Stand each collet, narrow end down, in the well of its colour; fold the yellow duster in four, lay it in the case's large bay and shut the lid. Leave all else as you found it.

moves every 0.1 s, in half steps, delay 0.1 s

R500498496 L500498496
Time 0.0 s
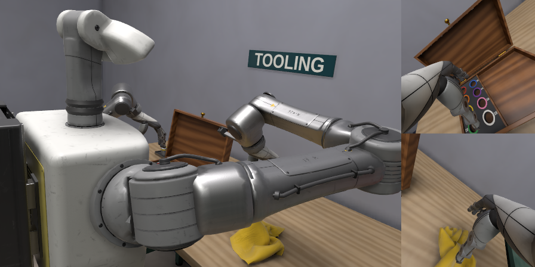C515 R550598472500600500580500561104t509490633i525612635m507613635r489613631e582544387 L456599554500600500420500439104t509510633i525388635m507387635r489387631e369601517

R500496496 L500494498
R500486498e500490502 L500486498e502488502
R500474498e500478502 L500474498e502476500
R498462496e500466502 L498462496e502464500
R498454496e500458502 L498452496e502456502
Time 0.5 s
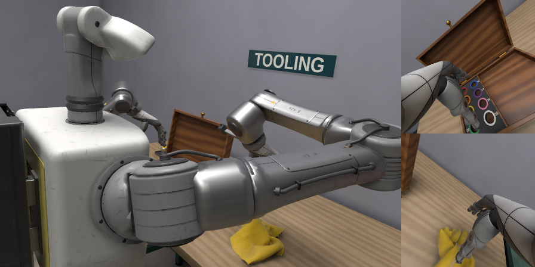C515 R551594473500600500580500561104t509490633i525612635m507613635r489613631e582539387 L456595554500600500420500439104t509510633i525388635m507387635r489387631e369597517

R500444496e498450502 L500442496e502448506
R500442498e498450500 L500442496e502446506
R500450498e500456502 L500448496e502452504
R500456498e500458502 L500454498e502456502
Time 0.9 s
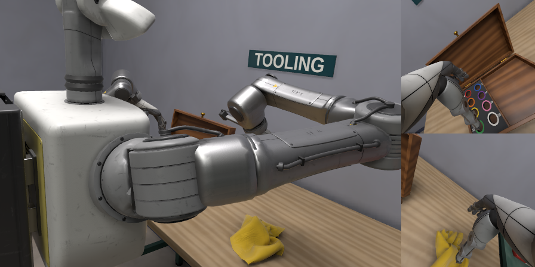C515 R550583472500600500580500561104t509490633i525612635m507613635r489613631e582529387 L456584554500600500421500439104t509510633i525388635m507387635r489387631e369586518

R500456496e500458502 L500454498e502456502
R500454496e500458500 L500454496e502456502
R500456496e500460502 L500456496e502458500
R500454496e500458502 L500454496e502456502
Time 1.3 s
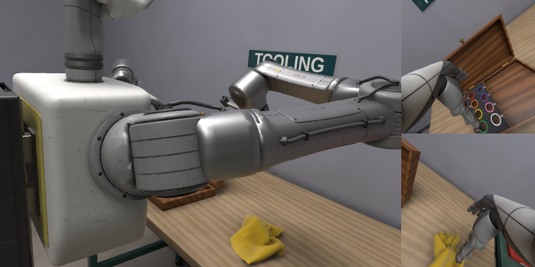C515 R550574472500600500580500561104t509490633i525612635m507613635r489613631e582520387 L456575554500600500420500439104t509510633i525388635m507387635r489387631e369577518

R500456498e500458502 L500456496e502456502
R500458498e500460502 L500456498e502458502
R500456496e500460502 L500454498e502458502
R500456496e500460502 L500454496e502458500
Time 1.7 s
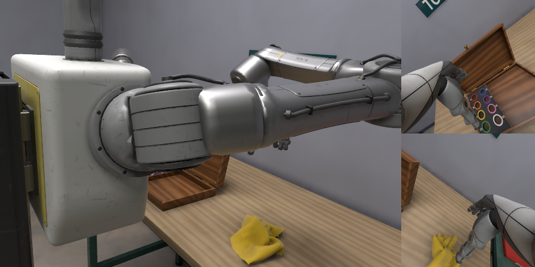C515 R550564473500600500580500561104t509490633i525612635m507613635r489613631e582511387 L456565554500600500420500439104t509510633i525388635m507387635r489387631e369568518

R500454496e500456502 L498452496e502454502
R498454496e500458502 L498454496e502456500
R498456496e500460502 L500458496e502458500
R500464498e500462502 L500464496e500462498
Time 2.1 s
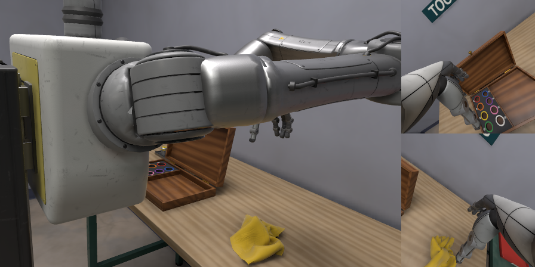C515 R550556472500600500580500561104t509490633i525612635m507613635r489613631e582501387 L456557554500600500420500439104t509510633i525388635m507387635r489387631e369559517

R500476498e500472502 L500474496e500470498
R500486496 L500484498e502482500
Le504496502
hold
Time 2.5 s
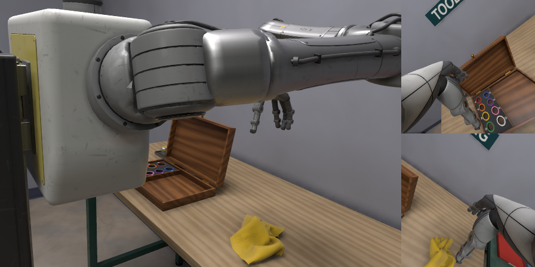C515 R550552472500600500580500561104t509490633i525612635m507613635r489613631e582497387 L456553554500600500420500439104t509510633i525388635m507387635r489387631e368555517

hold
hold
hold
B500502500
B499508499
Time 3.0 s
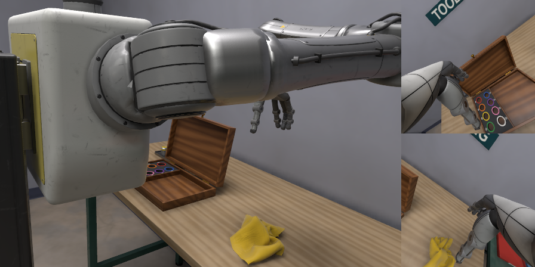C515 R550552472500600500580500561104t509490633i525612635m507613635r489613631e582497387 L456553554500600500420500439104t509510633i525388635m507387635r489387631e368555517

B499515497
B498523496
B498529495
B497536494
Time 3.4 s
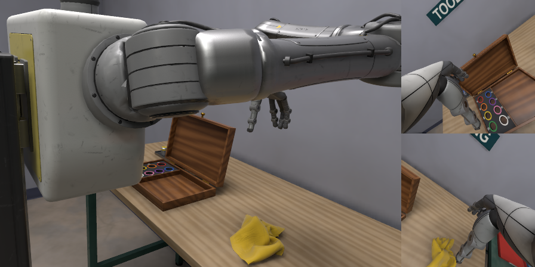C515 R547552476500600500580500560104t509490633i525612635m507613635r489613631e576497392 L453552559500600500420500440104t509510633i525388635m507387635r489387631e364555524

B497542493
B497548493
B496552492
R498498500 B496556491
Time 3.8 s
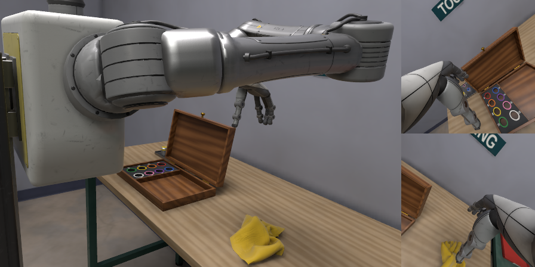C515 R536552488500600500581500558104t509490633i525612635m507613635r489613631e564497404 L444552573500600500419500442104t509510633i525388635m507387635r489387631e354555540

B496560490
B496563490
B495564490
B495566489
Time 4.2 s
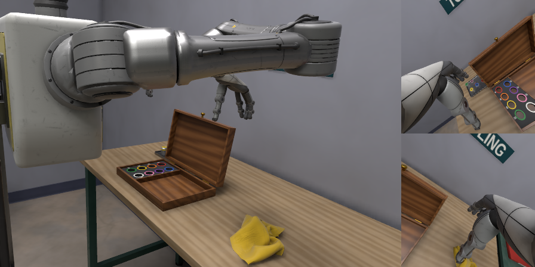C515 R522552505500600500583500556104t509490633i525612635m507613635r489613631e547497420 L433553592500600500417500444104t509510633i525388635m507387635r489387631e342555562

B495566489
B496566490
B496564490
B496562490
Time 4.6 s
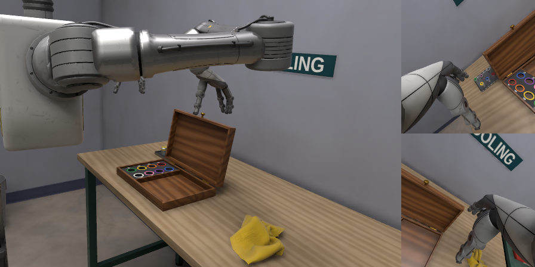C515 R508552523500600500585500553104t509490633i525612635m507613635r489613631e530497437 L421553613500600500416500447104t509510633i525388635m507387635r489387631e329555586

B495559490
B496554491
B496550492
B497545493
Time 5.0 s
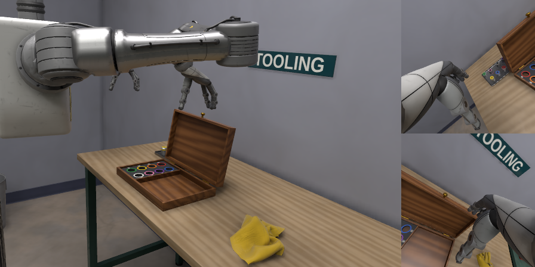C515 R496552539500600500586500551104t509490633i525612635m507613635r489613631e516497452 L411553632500600500414500449104t509510633i525388635m507387635r489387631e319555607

B497539494
B498533495
B498526496
B498519497
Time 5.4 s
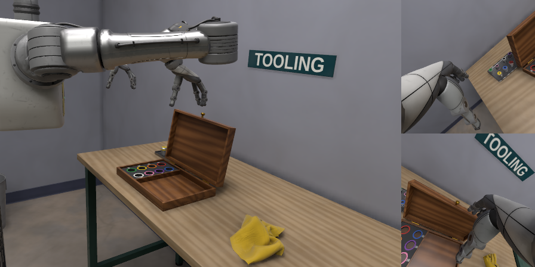C515 R488552551500600500587500549104t509490633i525612635m507613635r489613631e508497461 L405553645500600499413500450104t509510633i525388635m507387635r489387631e314555619

B499511498
B500505499
hold
hold
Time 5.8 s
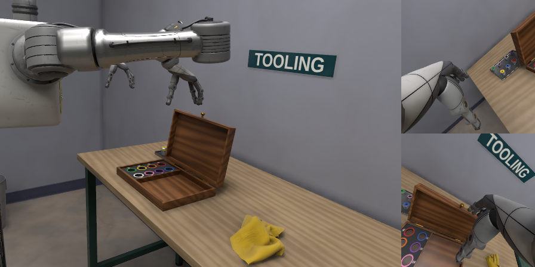C515 R486552553500600500587500549104t509490633i525612635m507613635r489613631e506497463 L404553647500600500413500451104t509510633i525388635m507387635r489387631e312555622

hold
hold
hold
Rr500498500
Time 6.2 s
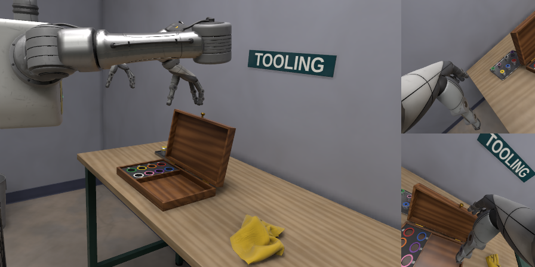C515 R486552553500600500587500549104t509490633i525612635m507613635r489613631e506497464 L404553647500600500413500451104t509510633i525388635m507387635r489387631e312555622

Rr499474500
Ri501500500r499442481
Rr500438454
Rr501464447
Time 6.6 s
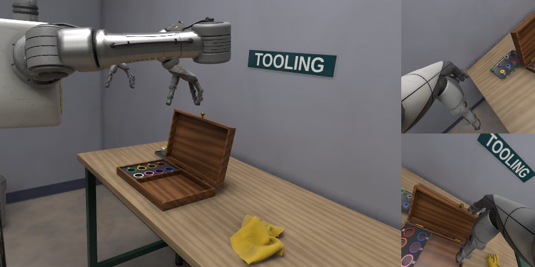C515 R486552553500600500587500549104t509490633i525612635m507613635r487565621e506497463 L404553647500600500413500451104t509510633i525388635m507387635r489387631e312555622

Rr502489466
hold
Rr501500493
hold
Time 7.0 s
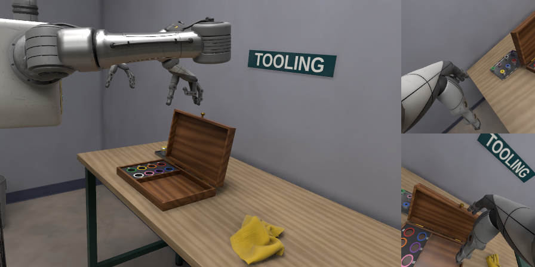C515 R486552553500600500587500549104t509490633i526612635m507613635r490543575e506497464 L404553647500600500413500451104t509510633i525388635m507387635r489387631e312555622

Lr500503500
Lr499526500
Li501500500r499558481
Lr500561454
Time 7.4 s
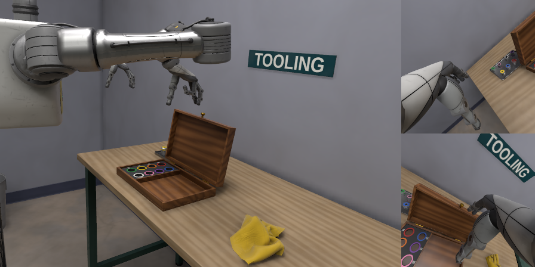C515 R486552553500600500587500549104t509490633i526612635m507613635r490544571e506497464 L404553647500600500413500451104t509510633i525388635m507387635r488406632e312555622

Lr501536447
Lr502511466
hold
Lr501500493
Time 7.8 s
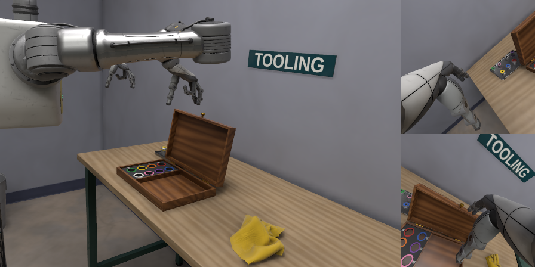C515 R486552553500600500587500549104t509490633i526612635m507613635r490544571e506497464 L404553647500600500413500451104t509510633i526388635m507387635r489457576e312555622

L504500496500502500500t501496501i500503501m500502500
L516510495498508500500t501493501i500506501m500506500
L534522494494514502500t502490500i500509500m500509500
L558542492492516503500t502490500i500510500m500510500
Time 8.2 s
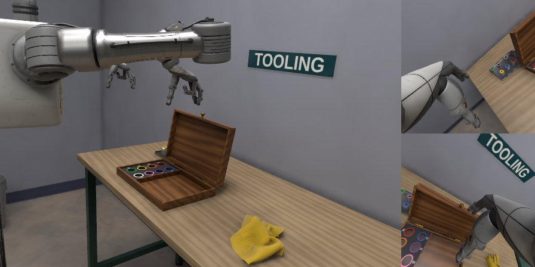C515 R486552553500600500587500549104t509490633i526612635m507613635r490544571e506497463 L406554647500600498411499454096t510504634i526393636m506392635r490456571e314555623

L578554490494516502500t502490500i500509499m500510500
L585562490496516500500t502490500i500510500m500510500
L585562488496516500500t502490500i500510500m500511500
L583562486496514498500t502490500i500510500m500511500e570534503
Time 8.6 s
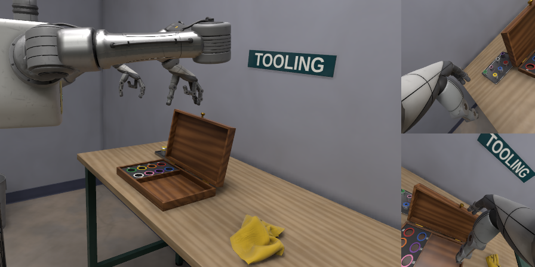C515 R486552553500600500587500549104t509490633i526612635m507613635r490544571e506497464 L424568645496600493406494467066t512489634i526408636m506407635r490456571e326558626

L583562486498514498500t499500500i500501500m500501500e574538499
L585564486498516498500t500491499i500504499m500504499r500500499
R500498496 L585564486498518498500t500501500i500502500m500502500r499500500
L583566484498522498500t500497500i500505500m500505500
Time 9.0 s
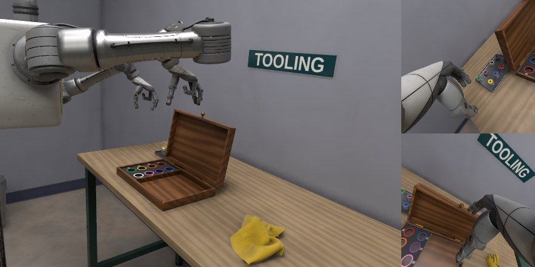C515 R486552553500600500587500549104t509490633i526612635m507613635r490544571e506497464 L442581643495599491403494478053t513482634i526414635m506413635r489456571e341565625

L583566480500524496500t500495500
L580566476502526494500t501482497i499508499m500507498r500500497
L578568476504526494500t500501500i500501500m501500500r501500500
L579568478504524494500t499506501m500499501
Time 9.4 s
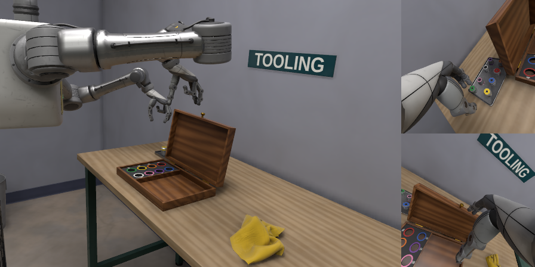C515 R486552553500600500587500549104t509490633i526612635m507613635r490544571e506497464 L457594639496600491400495494038t515473633i525420635m506419634r489456569e354570623

L581568480506522494500m500498501r500500502
L579568482508518493500i500498500
L571568483510516493500i500499500
L547560487510512493500
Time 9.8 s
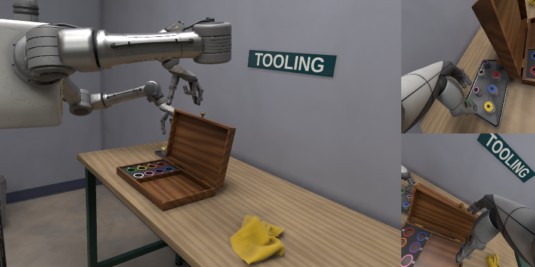C515 R486552553500600500587500549104t509490633i526612635m507613635r490544571e506497464 L475611636498600496401498510050t513482634i526416635m507416635r489456571e368573619

L523546492508510495500
L508524495
hold
hold
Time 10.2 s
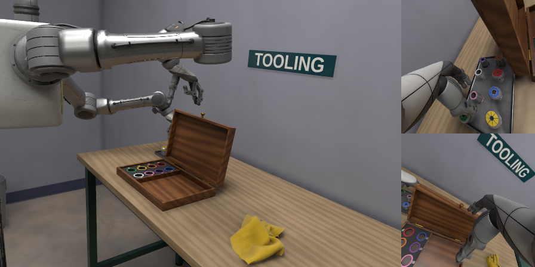C515 R486552553500600500587500549104t509490633i526612635m507613635r490544571e506497464 L479617635500600499401500514050t513482634i526416635m507416635r489456571e370575617

hold
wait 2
L498496496
hold
L498496496
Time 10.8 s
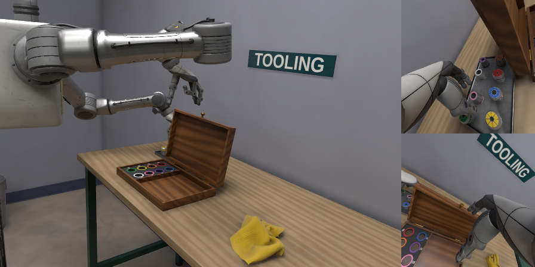C515 R486552553500600500587500549104t509490633i526612635m507613635r490544571e506497464 L478617635500600499401500514050t513482634i526416635m507416635r489456571e370575617

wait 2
Rt500502501i500499500 L500500496t500499500
R498498500506498506500t501506501i500496501m500496500 L504510498t501495500i500504500m500504500
R494496506515494511500t501509501i500493500m500493500 L508522499t501492500i500507500m500507500
R487490521521490518500t502510500i500491500m500490500 L506528498502500500500t502490500i500510500m500510500
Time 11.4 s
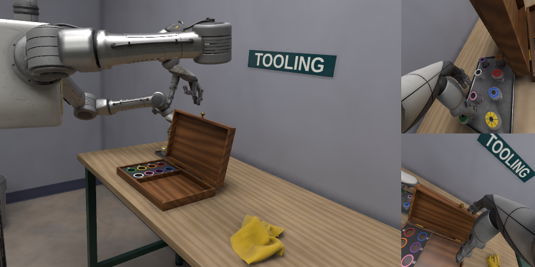C515 R486551554496600504586501551097t509495634i526607636m507609635r490544571e507499461 L479619635500600499401500514042t514478634i526420635m507420635r489456571e371576616

R479484538528488522500i500490500m500490500 L502526496t502490500i500510500m500510500
R470482552530488524500i500490500m500489500 L498520498t502489500i500511500m500510500
R462480563530488526500t500502499i500490500m500489500 L498512498t500498499i500501500m500501500
R461480569530488526500t501506500i500490500m500489500 Lt500491497i499502499m500502498r500500498
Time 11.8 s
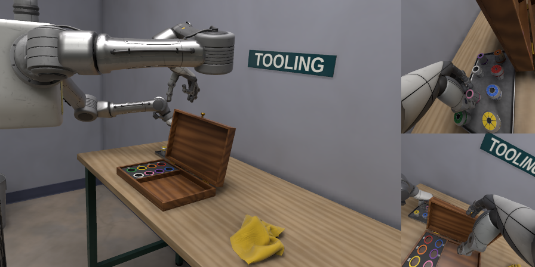C515 R479548565479595522581505559075t511503634i526594636m506595635r490544571e507506461 L480624635500600500401500514022t515469635i526431636m507431635r489456571e371577615

R463480569530488526500t501509500i500496500m500495500 L500502498t502479492i498508497m500507496r500500497
R467482565530488526500t500502500i500500499m501500500 L500500498t502473489i498514495m499512494r500500497
R470484556530488526500t500508500i500495499m500495499r500500499 Lt502475490r500500497
R471488548530488526500t500501500i500498500m500498500r499500500 Lt502474490i498516494m500515494r500500497
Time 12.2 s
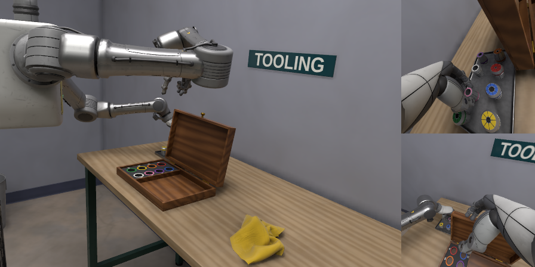C515 R473544578462585535575506566065t512509634i526590635m507590635r490544571e507515464 L480624635500600500401500514019t516465633i525430635m506430634r489456568e372577614

R475488544530488528500t501504500 L500494496t502474490i498516495m500514495r500500497
R479490538530488528500t500507500i500498501m500498500 L500474496t502474490r500499497
R481492536530488528500t500502500i500501500m500501500 L498452498500500498500t502473489i498515495r500499497
R481492536530490528500i500501500m500501500r501500500 L494432498496500494500t502473490r500499497
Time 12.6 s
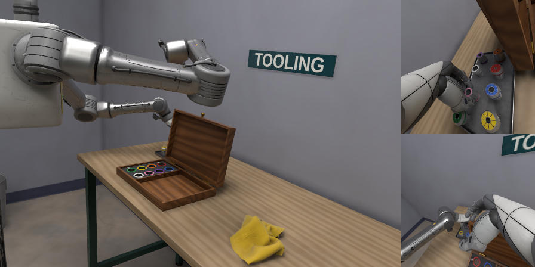C515 R467542588444568547568506573054t513516634i526586636m507586635r489544571e505529465 L480621635500600500401500514018t516466633i526431635m506431635r489456564e371576616

R477492538530490528500 L486424499491500491500t502473490r500499497
R473490546530490528500 L470414502487498481500t502474490
R468488554530492528500 L454412501480498473500t501474490m500514494r500499498e440502506
R459484569528492528500 L450418502476498470500t501474490r500499499
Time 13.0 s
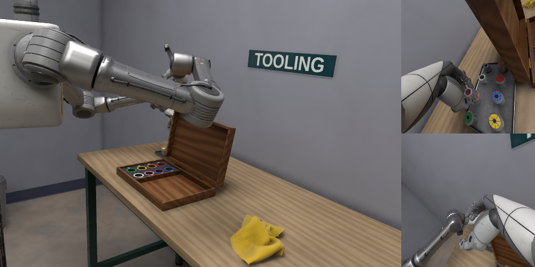C515 R461539600427542554560503580057t513514634i526588635m507588635r490544571e499543471 L475604635513599491402514513018t516465633i526431635m506431635r489454561e362575618

R452480580528492528500 L454430503476498468500t501474490
R450480584528492528500 L460442503476498468500t501474490
R454482580528494528500 L464450501476498468500t501474490
R464486559526496524500 L466452498476498468500t501474490
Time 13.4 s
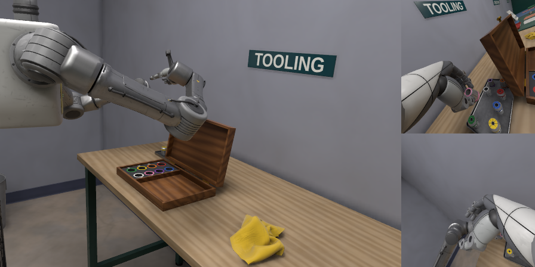C515 R453534615419520554555499583057t513514634i526588635m507588635r490544571e485557487 L468592636533592477407535508018t516465633i526431635m506431635r489454560e349577617

R478492532519498519500 L466452498476498470500t501474490
R491496509511500511500 L462446497476498470500t501474490
L458442495476498468500t501474490
R498498496 L452434496476498468500t501474490
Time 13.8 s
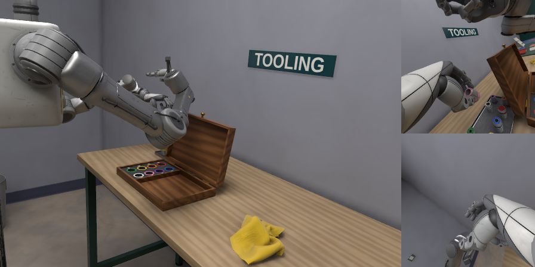C515 R449533621416505554554496584057t513514634i526588635m507588635r490544571e476565492 L461581635552577463417556498018t516465633i526431635m506431635r489454560e341582611

L448428498476498470500t501474490
L444420498476498470500t501474490
L440416496476498468500t501474490
L437412495476500468500t501474490
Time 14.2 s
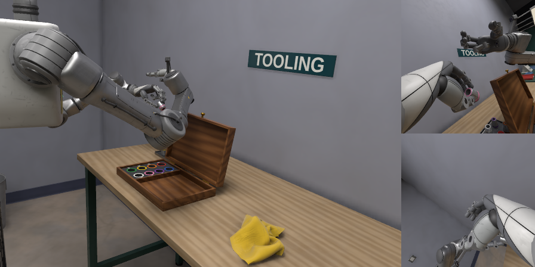C515 R449533622416505555554496584057t513514634i526588635m507588635r490544571e475565493 L449563635570553452434573484018t516465633i526431635m506431635r489454560e334586605

L437412493476500468500t501474490
L441414492476498468500t501474490
L447420492474498468500t501474490i497515495
L455428491476500468500t501474490
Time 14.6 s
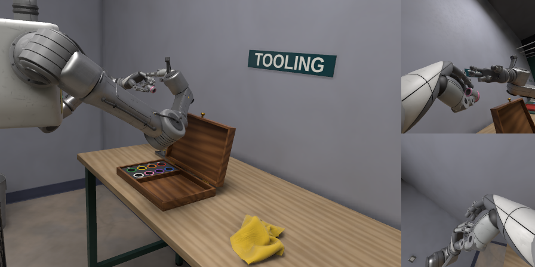C515 R449533622416505555554496584057t513514634i526588635m507588635r490544571e475565493 L438546634580530447450582472018t516465633i526431635m506431635r489454560e331591598

L463440493476500468500t500474490
L475458492476498470500t500474490
L491474489478498472500t500474490
L513486479487500481500t500474490
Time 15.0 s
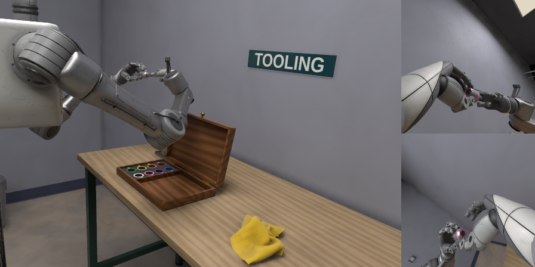C515 R449533622416505555554496584057t513514634i526588635m507588635r490544571e475565493 L431534633584503446469585456018t516465633i526431635m506431635r489454560e336598589

L528492474t500474490
L523496480t500474490
Lt500474490
Lt500474490m500514493
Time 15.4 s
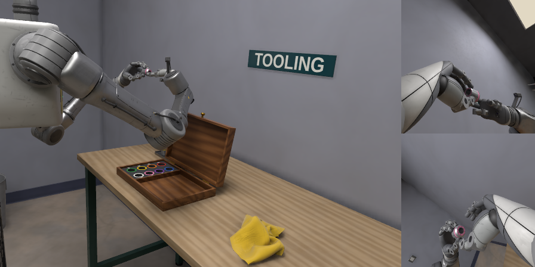C515 R449533622416505555554496584057t513514634i526588635m507588635r490544571e475565493 L435533630584496446474584453018t516465633i526432635m506431635r489454560e340600587

Lt500474490
Lt500474490
Lt500474490
R500496494 L502496496t500474490
R497494492 Lt500474490
